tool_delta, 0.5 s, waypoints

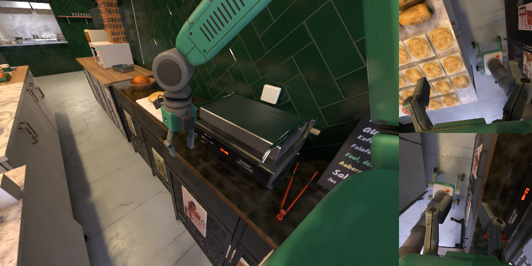R -51 289 321, -1 100 0, 81 0 59, 46. L -468 213 84, 0 100 0, 81 0 59, 116. Base. Head -36 36. Camera 1428, 0 59 81, 100 0 0

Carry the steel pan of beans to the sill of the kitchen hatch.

R499498499 L499498500 B592505553
